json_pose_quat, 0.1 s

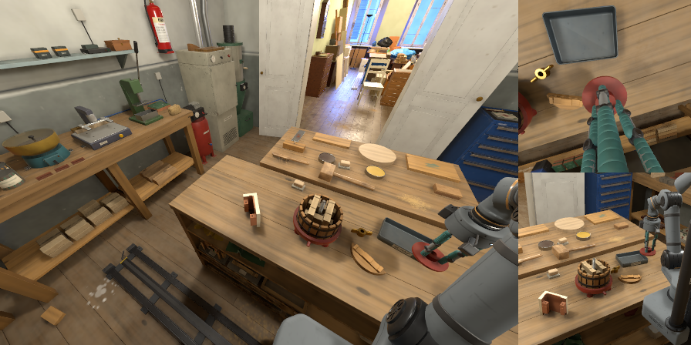R 532 -186 167, 1 1 -100, 41 -91 0, 39. Base. Camera 14 209 762, 66 36 -66, 48 -88 0
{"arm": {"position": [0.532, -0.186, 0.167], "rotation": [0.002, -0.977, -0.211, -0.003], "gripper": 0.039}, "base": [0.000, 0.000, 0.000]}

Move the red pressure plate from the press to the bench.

{"arm": {"position": [0.532, -0.186, 0.114], "rotation": [0.001, -0.978, -0.211, -0.003], "gripper": 0.001}}
